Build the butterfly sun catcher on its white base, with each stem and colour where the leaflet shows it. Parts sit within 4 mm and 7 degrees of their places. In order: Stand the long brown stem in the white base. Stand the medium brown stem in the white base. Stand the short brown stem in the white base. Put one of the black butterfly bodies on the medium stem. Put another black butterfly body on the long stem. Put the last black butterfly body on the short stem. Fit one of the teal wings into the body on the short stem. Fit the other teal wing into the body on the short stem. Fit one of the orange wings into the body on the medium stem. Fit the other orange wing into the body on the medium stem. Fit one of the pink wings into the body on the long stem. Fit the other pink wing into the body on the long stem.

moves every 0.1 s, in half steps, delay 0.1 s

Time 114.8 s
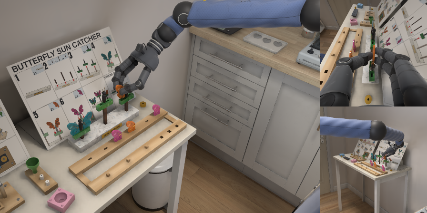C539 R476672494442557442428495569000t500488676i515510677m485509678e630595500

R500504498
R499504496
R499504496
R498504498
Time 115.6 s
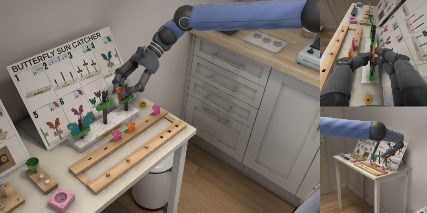C539 R476675494440557444428493569000t500488676i515510677m485509678e632596500

R499506496498504500500
hold
hold
R499498496
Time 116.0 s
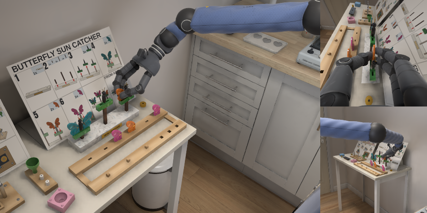C539 R476676494438556445430493571000t500488676i515510677m485509678e632598500

hold
Rt500505498i500496499m500496499
Rt500499500i500499500m500499500
R498496498t500498500i500501500m500501500
Rt500497500i500503500m500503500
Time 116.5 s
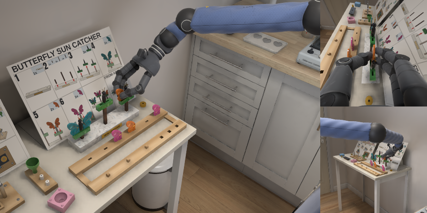C539 R476676494438556445430493571002t500486676i515511678m485510678e632598500

R500490498t500497500i500504500m500504500
R504482501t500494500i500507500m500508500
R507464504503500497500t500496500
R508446502508500490500t500497500m500505500
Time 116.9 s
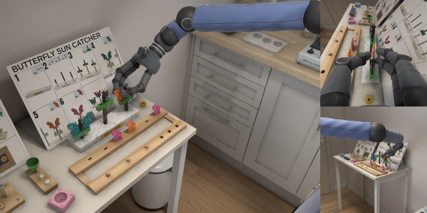C539 R477673495439557445430493571014t500480676i515517678m485517678e633596500

R507426495518500483500i500502500
R509412486526500475500e476384499
R511420476529502469500e461376490
R511446468529502469500e458394487
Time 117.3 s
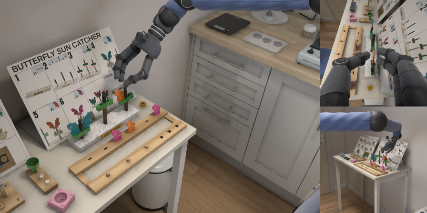C539 R479657493449574456430493571017t500479676i515519678m485519678e630574500

R512478453529500471500e450416483
R517504438529500469500e445432482
R518528426531500468500e429440477
R516544426532500466500
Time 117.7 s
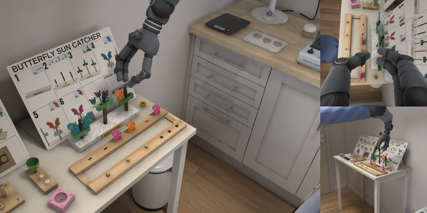C539 R483658482466590474429493570017t500479676i515519678m485519678e620559497

R512558435531500468500
R506566450529502471500
R505568468526502475500e401490465
R503570478521500476500
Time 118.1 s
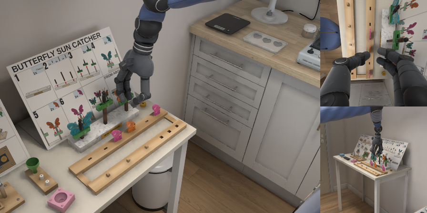C539 R486672472485599493428494570017t500479676i515519678m485519678e601554490

R499558485518500481500
R500544490513500488500
R501524494508500493500
R501508496
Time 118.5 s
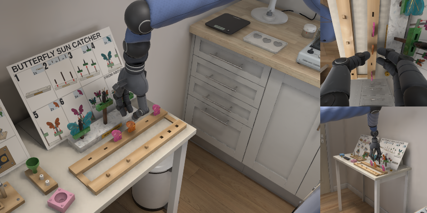C539 R486682471495600502428495569017t500479676i515519678m485519678e590556486

hold
hold
R499510496500500498500
R497522497500498498500
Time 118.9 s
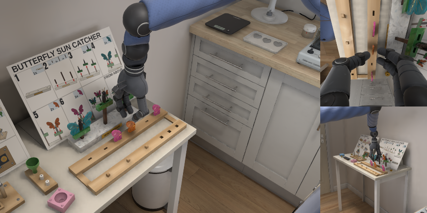C539 R486683471496600503428495569017t500479676i515519678m485519678e588556486

R497536497500498498500e480524496
R498542498500498498500t500503500i500496500m500495499e482524496
R499538496t500504500
R501526496t500504500i500495500m500495500
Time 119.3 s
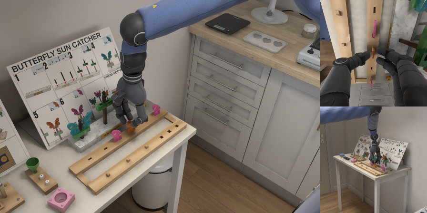C539 R485692471497600503427496568012t500482676i515516678m485516678e585561485

R501512496t500504500i500495500m500496500
Rt500504500i500495500m500496500
Rt500504500i500495500m500495500
R500498498t500504500i500495500m500495500
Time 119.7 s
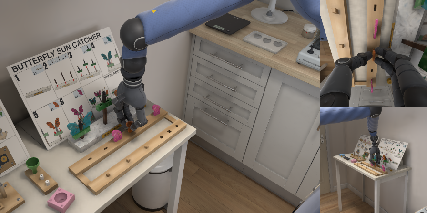C539 R486693470497600503427496568003t500486676i515511678m485511678e585562485

Rt500501500i500499500m500499500
R498496498t500504498i500497498m500497498
R498488498t500508496i500494497m500494497
R498476498500498500500t500511495i500492496m500492496
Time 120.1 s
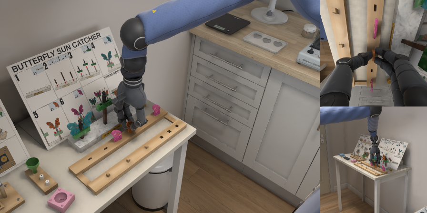C539 R486693471497600503427496568001t500487676i515510678m485510678e586562485

R500476498500492500500
R500482498500486498500i500492497m500492497
R498488498500476498500t500510496
R498490500500466498500
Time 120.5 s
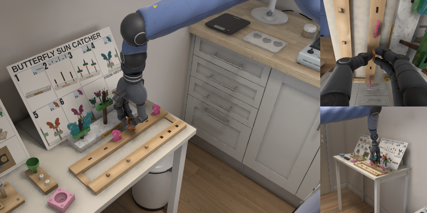C539 R486689471497600502420496560000t500488676i515510678m485510678e586559485

R499488504501452496500e488476489
R500484508499438496500e485466485
R501478515499426494500e487460483
R502474521499418494500e488458481
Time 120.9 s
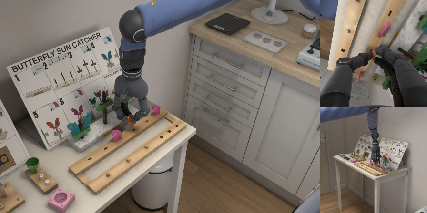C539 R486686473499600501402499520000t500488676i515510678m485510678e584552482

R502468529501412494500e486454479
R503466535501412494500e487452477
R502466539499414494500e485452474
R502466537499414494500e482454472
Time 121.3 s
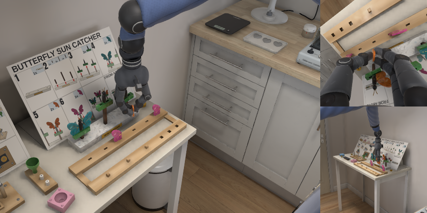C539 R486680481502600501410502457000t500488676i515510678m485510678e581540477

R503468535499412494500e482458472
R503468535499412496500e482460472
R500466539497412495500e480462469
R499466543495414495500e475464466
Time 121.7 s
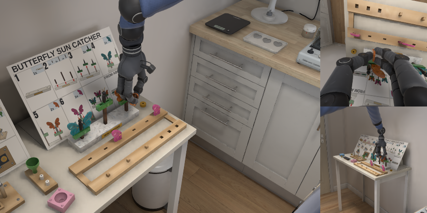C539 R487674489504600502455503411000t500488676i515510678m485510678e578530471

R497470542495414495500
R496476536495414495500
R494484527497420495500e475502484
R491486523497428495500e485524503
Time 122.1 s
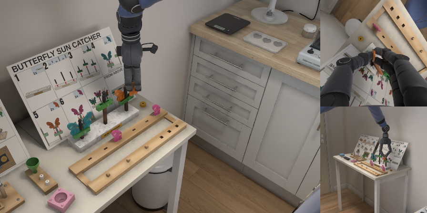C539 R486669497507600501516500401000t500488676i515510678m485510678e574524465

R494494517497436495500e489536512
R493496513497444495500e488536510
R490500508499450496500e486536509
R489500504498452498500e486536509
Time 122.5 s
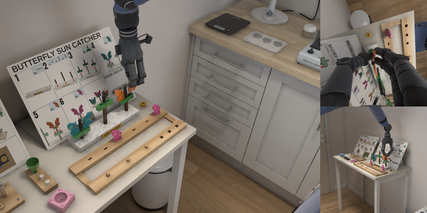C539 R485669501509600501556496417000t500488676i515510678m485510678e572530467

R491500502498460498500e488532508
R494502501498472498500e490532508
R496500501500484498500
hold
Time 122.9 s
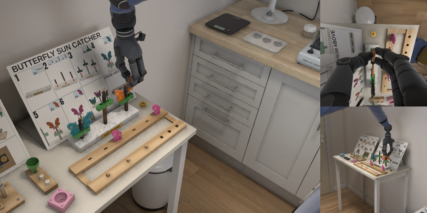C539 R484669502510599502573494432000t500488676i515510678m485510678e572534469

R499498496500500500500
R501496496
hold
R499500494e493520505
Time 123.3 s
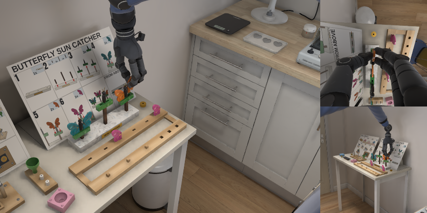C539 R484669502510599502573494432000t500488676i515510678m485510678e572534469

R497504493498500498500e492528507
R497506493e491530506
R497502493e491524504
R499500494e493518503
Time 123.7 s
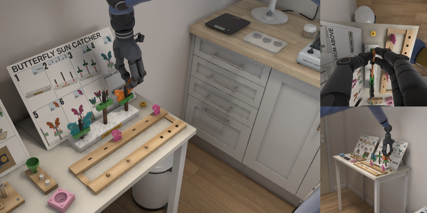C539 R483671501511599501573493432000t500488676i515510678m485510678e572538470

hold
hold
hold
hold
R498500498e493518503
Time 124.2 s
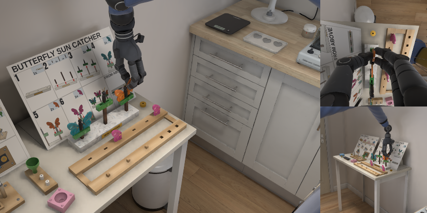C539 R483671501511599501573493432000t500488676i515510678m485510678e572538470

R500502498e498526510
R500504498e498528510
R500502498e496524507
R500504498e493522505
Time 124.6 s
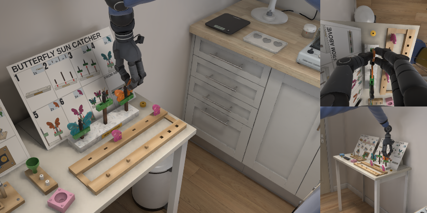C539 R483672501511599501573493432000t500488676i515510678m485510678e573542472

R500504498
R498506498498498498500
R498506500497496497500
R500506500494498501500
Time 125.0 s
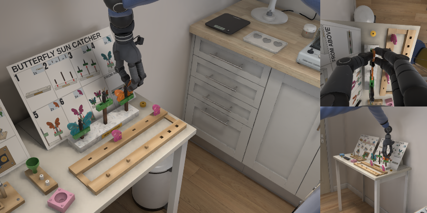C539 R483674502512599500574491433000t500488676i515510678m485510678e571544472

R505506503493500505500
R507506504494500509500
R506504501494500507500
R502500498
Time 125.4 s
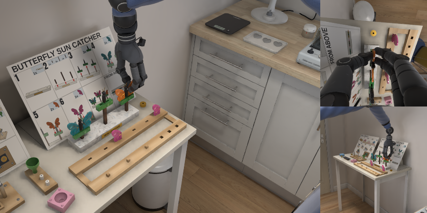C539 R484675503508600495574491434000t500488676i515510678m485510678e576545476

R500498498500500502500
R499498496
hold
Rt500507497i500494498m500494498
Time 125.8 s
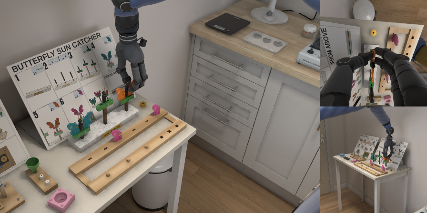C539 R484675503507600495575492434000t500488676i515510678m485510678e577546477

Rt500503499i500498499m500498499
R500496498t500499500i500501500m500501500
Rt500498500i500502500m500502500
R499494496t500497500i500503500m500503500
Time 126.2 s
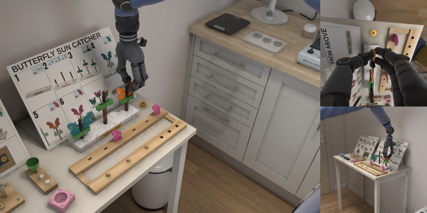C539 R484675503507600495574492434003t500486676i515512678m485512678e577545477

R499486496t500496500i500504500m500504500
R501474496t500494500i500507500m500507500
R507454495
R518440492
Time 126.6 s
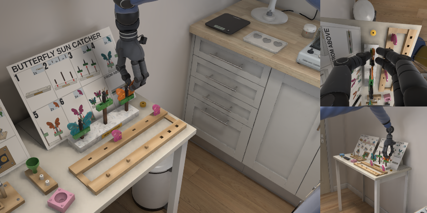C539 R485670503507600495574492434015t500480676i515518678m485518678e579542476

R545448483
R569468476500502502500
R582494472
R579516474e569498529
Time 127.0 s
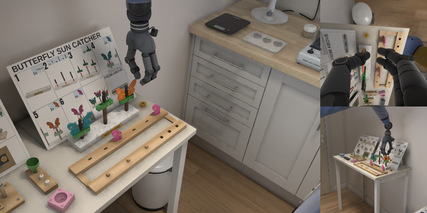C539 R498663499505600496574493433017t500479676i515519678m485519678e594535481

R560540478500502500500e546514524
R539556482
R521566486
R512566492500500502500
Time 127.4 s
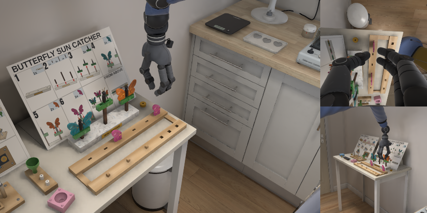C539 R507674495505600496574494433017t500479676i515519678m485519678e601539486

R507552495
R505532497
R501514496
R499502496500500500500
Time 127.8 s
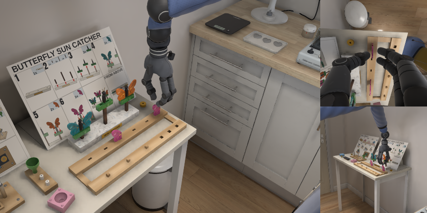C539 R508683495504600496574494433017t500479676i515519678m485519678e602545488

hold
hold
R498508500498500498500
R496518499497500495500
